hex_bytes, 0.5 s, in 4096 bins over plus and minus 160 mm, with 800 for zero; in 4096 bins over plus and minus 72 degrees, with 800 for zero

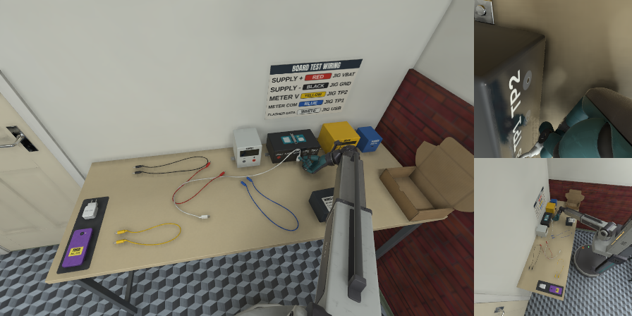R 311 803 766, -93 1 37, 0 100 -4, 0, tips 33 64 111, 19 43 117, 7 33 73, -8 29 66, -18 31 60. Base. Head 0 46. Camera 849, 0 72 69, 100 0 0

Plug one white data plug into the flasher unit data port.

7107CF7786CC800710FFF7CC7218997CE8ED8A97FE80D83E7F67FF849800809833800800800800800
